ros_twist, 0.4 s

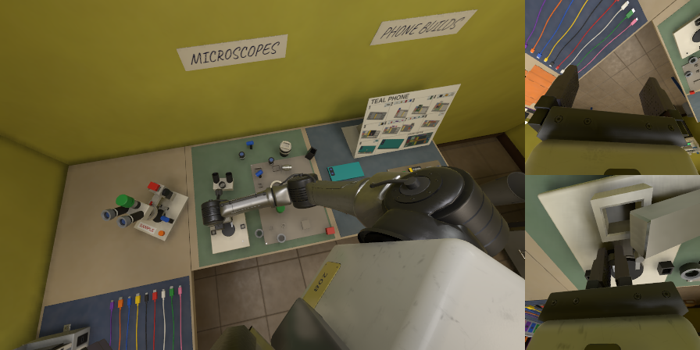R 405 -20 806, 0 0 -100, -61 -79 0, 10. L 325 375 1142, 0 0 -100, 0 -100 0, 94. Base. Head -50 69. Camera 196 -43 1646, 23 -28 -93, -77 -64 0

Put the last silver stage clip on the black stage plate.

right_twist: {linear: {x: 0.000, y: 0.000, z: 0.000}, angular: {x: 0.00, y: 0.00, z: 0.00}}
right_gripper: {position: 0.024}
left_twist: {linear: {x: 0.000, y: 0.000, z: 0.000}, angular: {x: 0.00, y: 0.00, z: 0.00}}
left_gripper: {position: 0.094}
cmd_vel: {linear: {x: 0.000, y: 0.000}, angular: {z: 0.000}}
head: {pan: 0.00, tilt: 0.00}
